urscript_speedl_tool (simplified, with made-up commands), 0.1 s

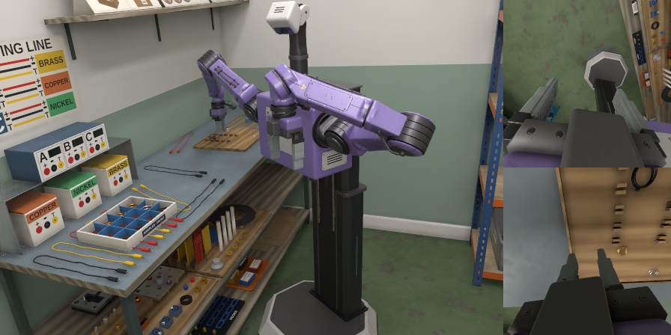R -207 622 2088, 0 100 -1, 27 0 96, 34. L 60 412 1071, 0 100 0, -53 0 85, 94. Base. Camera 714, -3 37 93, 100 8 0

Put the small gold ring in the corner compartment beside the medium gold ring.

right: speedl(in_tool([-0.027, 0.156, 0.038, -0.03, -0.03, 0.27]), a=5)
right: rq_move(162)
left: speedl(in_tool([0.000, 0.000, 0.000, 0.00, 0.00, 0.00]), a=5)
left: rq_move(0)
set_base([0.000, 0.000, 0.00])
